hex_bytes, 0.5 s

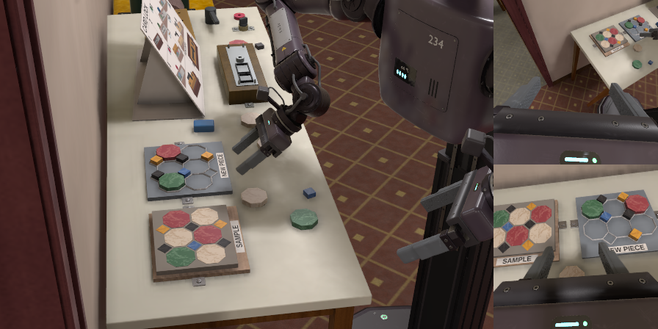R -11 963 1410, -73 67 -9, -12 0 99, 71. L 242 672 816, -66 68 32, 43 -1 90, 110. Base. Camera 1920, 0 57 82, 100 0 0

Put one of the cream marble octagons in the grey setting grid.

4F572E8CF8067DD8035A77FB7FA7FF800800800000800800800
